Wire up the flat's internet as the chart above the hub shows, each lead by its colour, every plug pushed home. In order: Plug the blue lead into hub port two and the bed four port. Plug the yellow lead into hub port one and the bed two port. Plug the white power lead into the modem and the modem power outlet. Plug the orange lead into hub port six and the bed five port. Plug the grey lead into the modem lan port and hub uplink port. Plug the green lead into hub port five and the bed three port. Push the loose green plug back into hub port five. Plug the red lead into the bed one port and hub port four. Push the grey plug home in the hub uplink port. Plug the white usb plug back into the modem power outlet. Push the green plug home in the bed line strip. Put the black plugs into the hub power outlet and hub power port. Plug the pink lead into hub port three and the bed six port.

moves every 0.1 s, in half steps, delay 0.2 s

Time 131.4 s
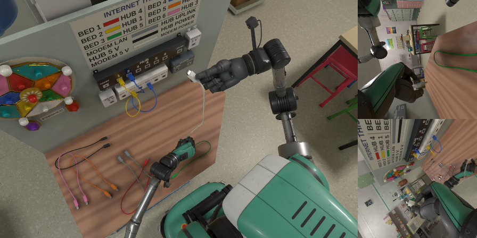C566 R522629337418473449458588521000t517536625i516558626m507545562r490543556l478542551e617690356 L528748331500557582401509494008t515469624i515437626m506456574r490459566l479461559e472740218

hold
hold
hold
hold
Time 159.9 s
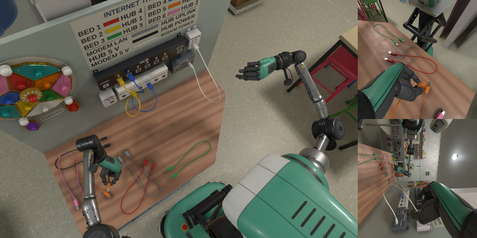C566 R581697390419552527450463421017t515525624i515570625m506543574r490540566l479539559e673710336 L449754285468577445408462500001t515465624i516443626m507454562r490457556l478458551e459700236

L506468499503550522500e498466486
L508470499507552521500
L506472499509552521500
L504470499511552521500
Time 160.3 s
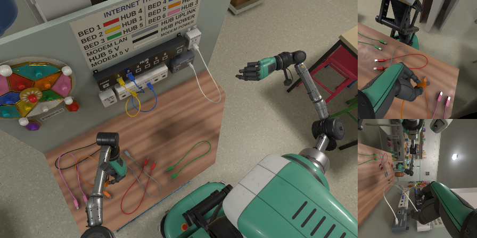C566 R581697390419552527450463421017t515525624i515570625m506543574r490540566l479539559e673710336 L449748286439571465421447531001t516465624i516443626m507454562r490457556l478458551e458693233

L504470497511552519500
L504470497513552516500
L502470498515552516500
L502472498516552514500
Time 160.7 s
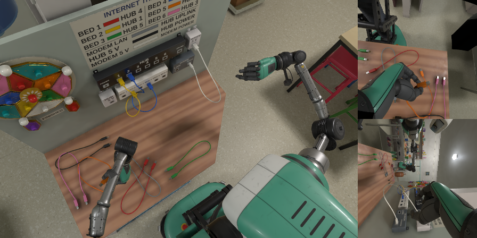C566 R581697390419552527450463421017t515525624i515570625m506543574r490540566l479539559e673710336 L449741287422562498446434552001t516465624i516443626m507454562r490457556l478458551e458690225

L499470496518550513500
L497472496520552511500
L497472496522552509500
L498472498521552505500
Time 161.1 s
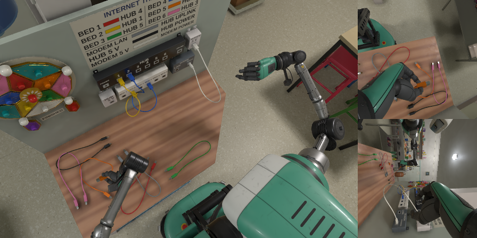C566 R581697390419552527450463421017t515525624i515570625m506543574r490540566l479539559e673710336 L449735288422552535474422557001t516465624i516443626m507454562r490457556l478458551e459691210

L496472499521552503500
L494472499523552503500
L494472501524552500500
L494472501522554499500t502485495
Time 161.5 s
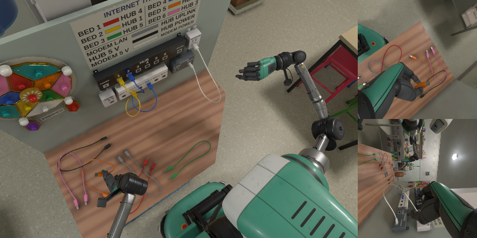C566 R581697390419552527450463421017t515525624i515570625m506543574r490540566l479539559e673710336 L449728289441541569497413550001t516465624i516443626m507454562r490457556l478458551e465695190

L494472501522554497500t502487495i502513495
L492472503521554495500e544526443
L491472505521554491500e536524460
L491472505521554489500t502484495i503516494e525520476
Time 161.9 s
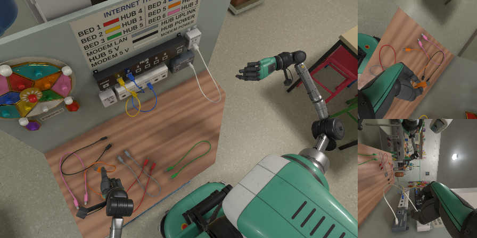C566 R581697390419552527450463421017t515525624i515570625m506543574r490540566l479539559e673710336 L449722291473529592511406533001t516465624i516442626m507454562r490457556l478458551e475699175

L491470507521554489500t502481493i503519492e509510491
L493472507518554487500t502483494i503517493e495504507
L493472509518552485500t502481493i503519492
L494460513519544481500t502483494i503517493
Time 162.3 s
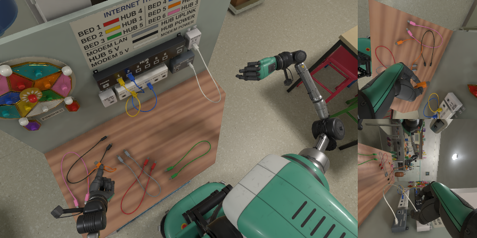C566 R581697390419552527450463421017t515525624i515570625m506543574r490540566l479539559e673710336 L449716292511516598512402515001t516464624i516443626m507454562r490457556l478458551e477702173

L494448517519534477500t502481493i503519492
L497426523514520484500t503479492i504522491
L500410524505508495500t503476490i505524489
L502404526t503478491i505522490
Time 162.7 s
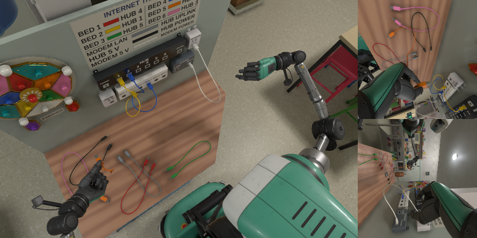C566 R581697390419552527450463421017t515525624i515570625m506543574r490540566l479539559e673710335 L448704295536500593500400500001t516464624i516443626m507454562r490457556l478458551e472699179

L502404528t501486495i502515494r499499499
L500404528t501488496i502513495
L498404529t502484495i503516494r500499500
L498404529t503481493i504519492
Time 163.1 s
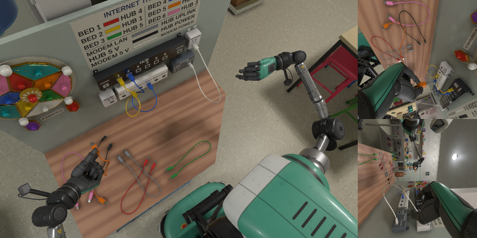C566 R581697390419552527450463421017t515525624i515570625m506543574r490540566l479539559e673710335 L448684301537501593500400500001t516464624i516442626m507454562r490457555l478458551e466692188

L499404531t503478492i504522491
L499404531t503476490i503525489e490450552
L496406529t504474488i502528486
L496408527t505473487i504529485
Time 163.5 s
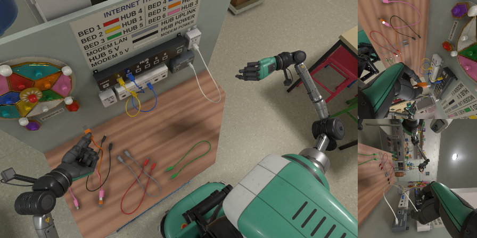C566 R581697390419552527450463421017t515525624i515570625m506543574r490540566l479539559e673710335 L447664308537501593500400501000t515463624i518442626m507454562r490456556l478458551e462683200

L496418527
L498448516t506473488
L499480506
hold
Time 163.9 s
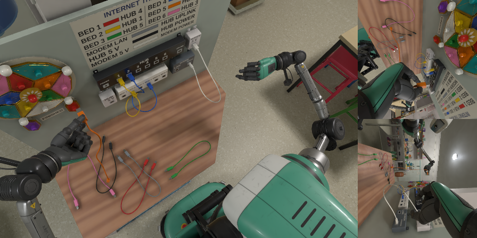C566 R581697390419552527450463421017t515525624i515570625m506543574r490540566l479539559e673710336 L447648313537501593500400501000t515463624i516443626m507454562r490456556l478458551e462674210

hold
hold
hold
hold
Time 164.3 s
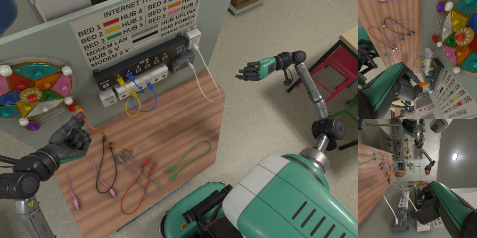C566 R581697390419552527450463421017t515525624i515570625m506543574r490540566l479539559e673710336 L446648313537500593500400500000t515463624i516443626m507454562r490456556l478458551e462674210

L499470508
L497440519
L495428523
L495436523
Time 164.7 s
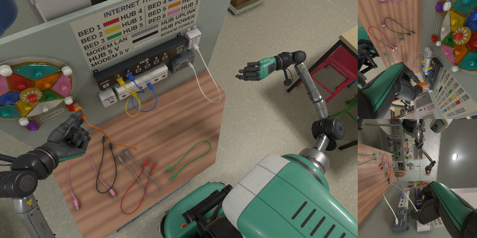C566 R581697390419552527450464421017t515525624i515570625m506543574r490540566l479539559e673710336 L446642314537500593500400500000t515464624i516443626m507454562r490456556l478458551e463670215

L494442517
L494446515
L496454513t506476489i505525488
L502464512t505479492i504522491
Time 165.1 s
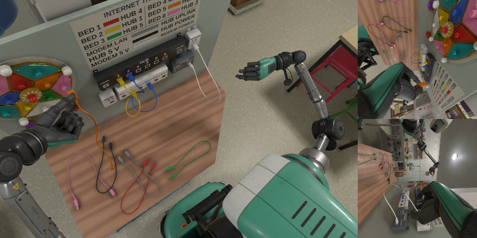C566 R581697390419552527450463421017t515525624i515570625m506543574r490540566l479539559e673710336 L445630318537500593500400500000t515464624i516443626m507454562r490456556l478458551e467661226

L520480513t505481493i504520492
L541496514t502488496i502513495
L561504517i500514494e494508471
L576508519i497515494
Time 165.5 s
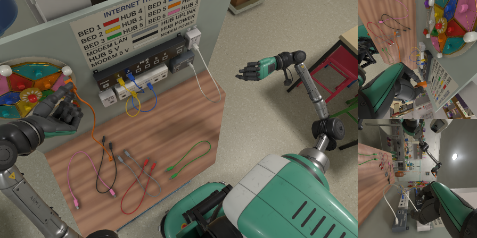C566 R581697390419552527450463421017t515525624i515570625m506543574r490540566l479539559e673710336 L449625322537500593500400500000t517464624i521442626m507454562r490456556l478458551e469658229

L584508522t503486495i501516494
L584508524t504483494i503518493
L582508524t504480492i504521491
L584508524t502482493i503519492
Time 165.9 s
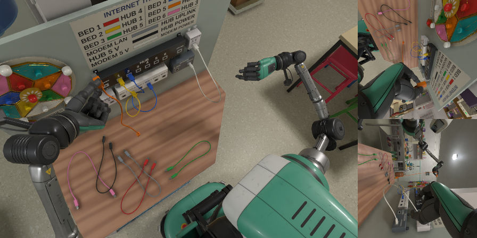C566 R581697390419552527450463421017t515525624i515570625m506543574r490540566l479539559e673710336 L465627326537500593500400500001t517464624i516442626m507454562r490456556l478458551e468659225

L584506522t501488496i502514495
L584506522e506490501
L584508524e509484505
L584508524
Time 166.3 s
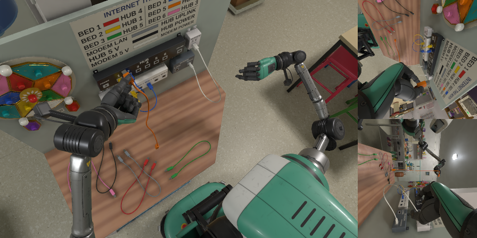C566 R581697390419552527450463421017t515525624i515570625m506543574r490540566l479539559e673710336 L483628331537500593500400500001t518464624i516442626m507454562r490456556l478458551e468658225

L584508524t500488496
L584508524
L584506524
L584506522
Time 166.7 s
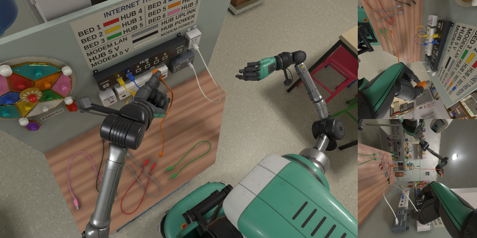C566 R581697390419552527450463421017t515525624i515570625m506543574r490540566l479539559e673710335 L501630336537500593500400500001t517464624i516442626m507454562r490456556l478458551e470655228

L584506522e523474519
L584508522
L584508524
L582506524
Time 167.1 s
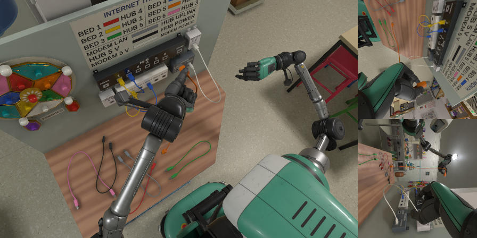C566 R581697390419552527450463421017t515525624i515570625m506543574r490540566l479539559e673710336 L518632341537500593500400500001t517464624i516442626m507454562r490456556l478458551e475649232

L576506521
L567506518
L555504514
L542504510
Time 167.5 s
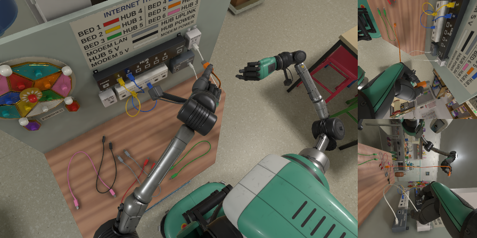C566 R581697390419552527450463421017t515525624i515570625m506543574r490540566l479539559e673710336 L535633346537500593500400500001t517464624i516442626m507454562r490456556l478458551e481645238

L523502505
hold
L498498500
hold
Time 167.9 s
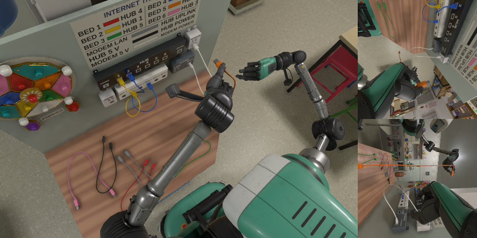C566 R581697390419552527450463421017t515525624i515570625m506543574r490540566l479539559e673710336 L540634348537500593500400500001t517464624i516442626m507454562r490456556l478458551e483643241

hold
hold
hold
Lt499488496
